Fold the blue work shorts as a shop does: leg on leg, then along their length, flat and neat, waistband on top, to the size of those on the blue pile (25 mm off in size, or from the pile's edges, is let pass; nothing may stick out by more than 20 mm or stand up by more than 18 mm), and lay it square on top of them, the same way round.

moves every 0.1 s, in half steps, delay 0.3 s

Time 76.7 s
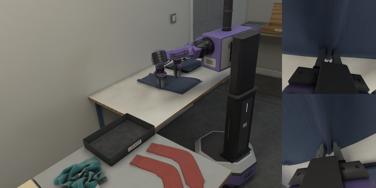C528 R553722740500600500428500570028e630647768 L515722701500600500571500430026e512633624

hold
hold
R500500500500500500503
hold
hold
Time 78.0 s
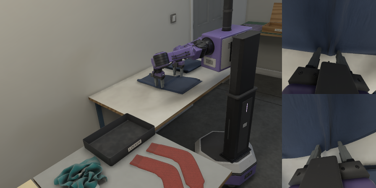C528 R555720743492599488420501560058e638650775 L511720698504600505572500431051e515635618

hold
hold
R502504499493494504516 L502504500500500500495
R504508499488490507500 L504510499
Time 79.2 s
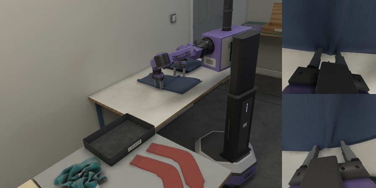C528 R557722745484594471412500548074e646656779 L511722698506600506571500430046e516635617

R502508500 L502508500
R500516498 L502516500
R500516498 L500516500
L500512500
R500504500
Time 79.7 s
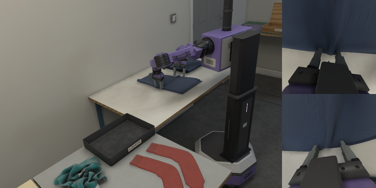C528 R557722745484594470412500548074e647656779 L511722697506600506571500430046e516635617

hold
hold
R500504500500500500492 L500506498498500500492
hold
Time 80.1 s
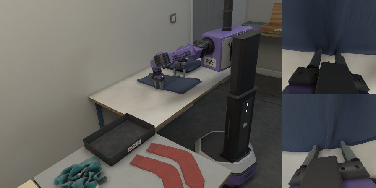C528 R557723744484594471412500548074e646657778 L511724698505600506571501430046e515635618

R500506500500500500492 L500506498498500500492
hold
R498506501500500500492 L500506500
hold
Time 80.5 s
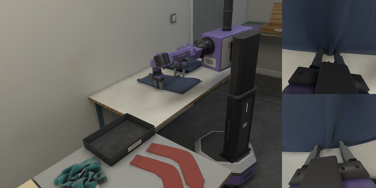C528 R557723744484594470412500548066e646657778 L511724698505600506571501430039e515635618

hold
hold
R498506501500500502492 L500506500499500498492
hold
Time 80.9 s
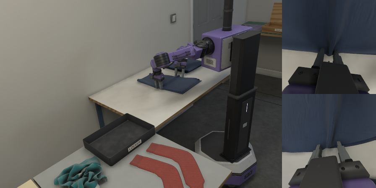C528 R557723744484594470412501548052e646657778 L511724697505600506571501430032e515635618

R500506502500502502492 L500506500498500500494
Re504510499
R500506502502500500492
R498506501502500500500
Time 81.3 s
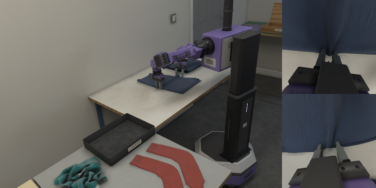C528 R557723744484594470412501548045e646657778 L511724698506600506571500430025e515635618

hold
hold
hold
hold
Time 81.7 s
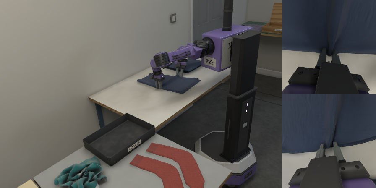C528 R557723744484594470412501548030e647658778 L511724698505600506572500430021e515635618

R500506502500500500490 L500506498500500498490
R500506502500500500490 L500504498500500498490
R500506502502500500490 L500506498500500498494
R500506502502500500490 L500506498498500500494
R498506501502500500494 L500506498498500500495
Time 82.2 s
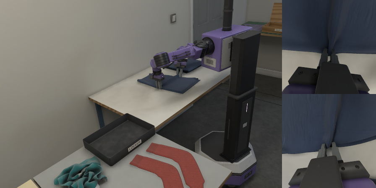C528 R557723744484594470412501548021e647658778 L511724698505600506572501430013e515635618

R498506501500500500494 L500506498498500500495
L500506498498500500495
hold
hold
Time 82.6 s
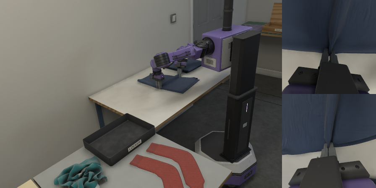C528 R557723744484594470412500548006e647658778 L511723698505600507572501430009e515635618

R500506502500500500490
hold
hold
hold
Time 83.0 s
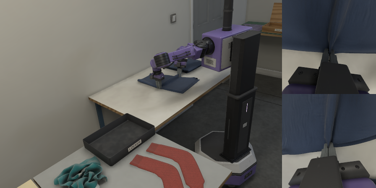C528 R557723744484594470412500548005e646658778 L511723698505600507572501430007e515635618

R500504502
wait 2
R500498502502500500513
R500492502
R496488501500500498500
R492486500497500497500
R492488500
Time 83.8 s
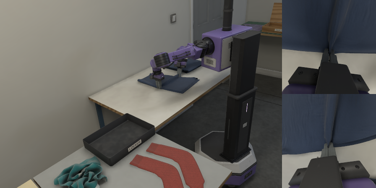C528 R557723744484594470412500548005e647658778 L511723698505600507572501430007e515635618

hold
hold
hold
hold
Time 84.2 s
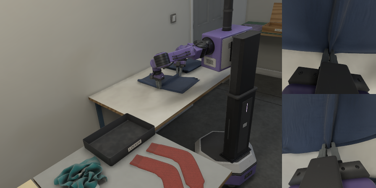C528 R556721744485594469412502548018e646656778 L511723698505600507572501430007e515635618

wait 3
R489498501499500498534
R479494503495500495500
R468494504492500492500
R467498502492500492500
R477500502493500494500
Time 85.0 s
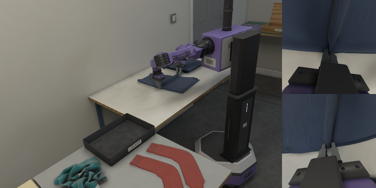C528 R556721744485594469412502548018e645656778 L511723698505600507572501430007e515635618

hold
hold
hold
R498502500
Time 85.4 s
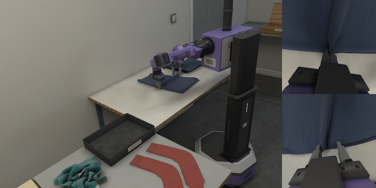C528 R551720745489593465412508548052e640656774 L511723698505600507572501430007e515635618

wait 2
R500506500
R500510500
R500514502
R500514502
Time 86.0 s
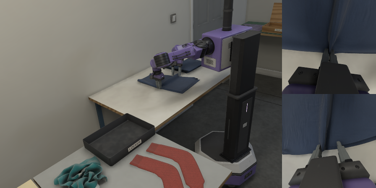C528 R551720745489593464413508548052e639656774 L511723698505600507572501430007e515635618

hold
R498506500
Re499508498
hold
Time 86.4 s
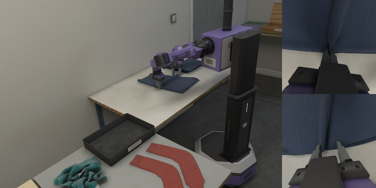C528 R551722745489593464413508548052e639656773 L511723698505600507572501430007e515635618

hold
hold
hold
R505504497500500498492
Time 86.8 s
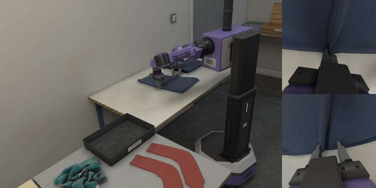C528 R551722745489593464413508548052e639657773 L511723698505600507572501430007e515635618

R510504494
R515504491500500498492
R515504491
R510504494500500500492
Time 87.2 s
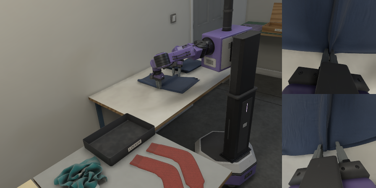C528 R551723745489593464413508548044e639657773 L511723698505600507572501430007e515635618

hold
hold
hold
R500494498
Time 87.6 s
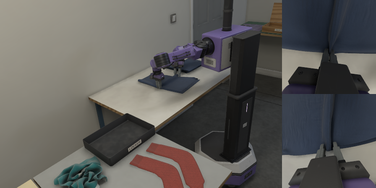C528 R553723744489593465413508548029e641657774 L511723698505600507572501430007e515635617

R500486498
R500484498
R500488500499500498503
hold
R498498501500500500500
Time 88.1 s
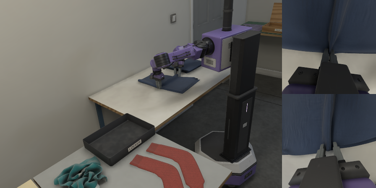C528 R553722744489593465412508548028e641657775 L511723698505600507572501430007e515635617

hold
R498500500
hold
hold
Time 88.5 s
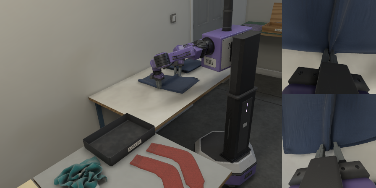C528 R554721744490593464413509548031e641656775 L511723698505600507572501430007e515635617

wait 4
R495500497507508496519
R494498492515518491500e485484494
R489496485524526486500e471474486
R487496480531528483500
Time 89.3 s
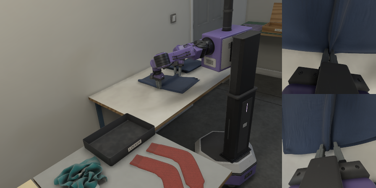C528 R553721744489593464413508548031e641656775 L511723698505600507572501430007e515635617

R481498477534528480500
R478502474535524478500
R475504475530520479500
R477506478525514482500
